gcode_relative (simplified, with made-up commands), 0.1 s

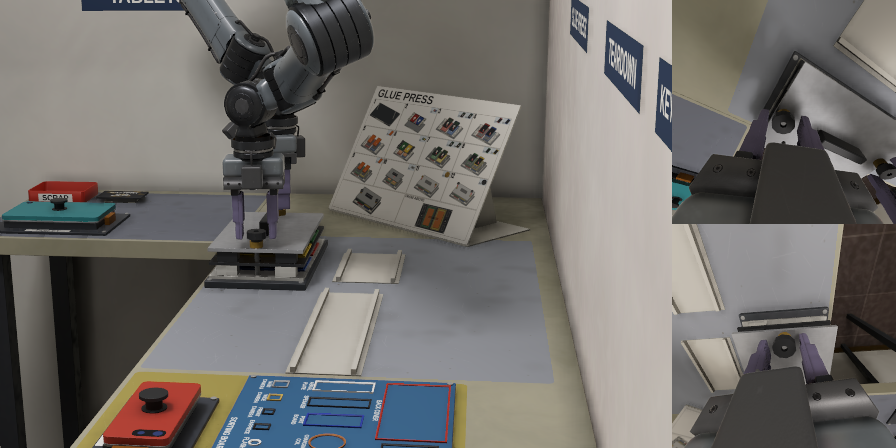R 40 -49 92, 1 0 -100, -100 -10 -1, 43. L 42 168 93, -1 -1 -100, 32 -95 0, 43. Base. Camera 379 -1779 556, -12 96 -25, 99 12 -1

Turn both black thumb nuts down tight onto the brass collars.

T1 G91 G1 X-0.3 Y-0.3 Z0.0 A0.2 B0.1 C3.5 S2.7
T2 G91 G1 X0.0 Y0.0 Z0.0 A0.2 B0.0 C3.3 S5.6
